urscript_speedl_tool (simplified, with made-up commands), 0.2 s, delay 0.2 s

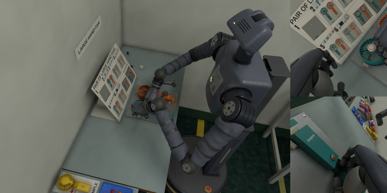R 99 1138 876, -21 98 -1, -21 -5 -98, 17, tips 17 24 106, 17 68 106, 6 43 74, -10 40 66, -22 39 60. L 30 1033 736, -3 100 2, 82 3 -57, 21, tips 17 -22 107, 17 -72 108, 6 -43 74, -10 -40 66, -21 -39 60. Base. Camera 1169, 4 76 64, 100 -6 0

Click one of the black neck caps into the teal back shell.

right: speedl(in_tool([0.000, 0.000, 0.000, 0.00, 0.00, 0.00]), a=5)
right: rq_move(204)
right: set_thumb([0.000, 0.000, 0.000])
right: set_index([0.003, -0.008, -0.002])
right: set_middle([0.000, 0.000, 0.000])
right: set_ring([0.000, 0.000, 0.000])
right: set_little([0.000, 0.000, 0.000])
left: speedl(in_tool([0.000, 0.000, 0.000, 0.00, 0.00, 0.00]), a=5)
left: rq_move(198)
left: set_thumb([0.000, 0.000, 0.000])
left: set_index([0.000, 0.000, 0.000])
left: set_middle([0.000, 0.000, 0.000])
left: set_ring([0.000, 0.000, 0.000])
left: set_little([0.000, 0.000, 0.000])
set_base([0.000, 0.000, 0.00])
